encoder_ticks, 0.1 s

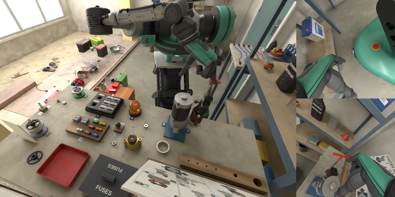R joints 115 45 -88 102 109 -65 -4, 477 -50 1165, 1 0 -100, 47 88 1, 71, tips 15 -13 123, 16 103 125, 6 44 74, -10 40 66, -21 39 60. L joints -20 22 -21 53 20 -15 10, 52 311 409, -48 2 -88, -88 1 48, 96, tips 15 12 123, 21 -106 124, 4 -106 125, -13 -107 122, -28 -104 102. Torso joints 282. Base. Camera 866 -256 1447, -71 6 -70, 6 100 1
3356,2562,1041,3205,3289,1311,2007,71,15,-13,123,16,103,125,6,44,74,-10,40,66,-21,39,60,1823,2303,1804,2651,2279,1876,2158,96,15,12,123,21,-106,124,4,-106,125,-13,-107,122,-28,-104,102,282,0,0,2048

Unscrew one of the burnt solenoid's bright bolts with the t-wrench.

3367,2547,1030,3218,3295,1329,2017,71,15,-13,123,15,106,123,6,44,74,-10,40,66,-21,39,59,1826,2302,1803,2647,2279,1878,2157,96,15,12,123,21,-106,124,4,-106,125,-13,-107,122,-28,-104,102,283,0,0,2048
